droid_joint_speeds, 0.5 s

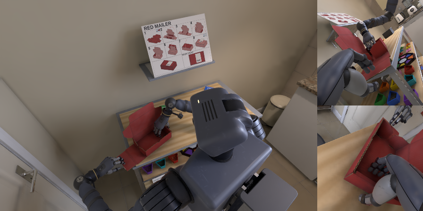R joints 48 31 -53 94 78 -81 -47, 489 -85 33, 1 -9 -100, -9 99 -10, 59, tips 15 9 125, 21 82 125, 4 84 125, -12 85 122, -28 87 109. L joints 14 32 2 75 110 -95 -89, 463 256 23, 6 -67 -74, -7 74 -67, 28, tips 15 -25 125, 24 -68 126, 6 -68 125, -10 -40 66, -21 -39 59. Torso joints 728. Base. Camera -89 298 940, 62 -39 -69, -59 -81 -7

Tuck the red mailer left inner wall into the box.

[0.00, 0.00, 0.00, 0.00, 0.00, 0.00, 0.00, 0.33, 0.000, 0.000, 0.000, 0.001, 0.004, -0.001, 0.000, 0.000, 0.000, 0.000, 0.000, 0.000, 0.000, 0.000, 0.000, 0.00, -0.03, -0.02, 0.04, -0.03, 0.04, 0.02, 0.71, 0.000, 0.000, 0.000, 0.000, 0.000, 0.000, 0.000, 0.000, 0.000, 0.000, 0.000, 0.000, 0.000, 0.000, 0.000, 0.000, 0.000, 0.000, 0.000]
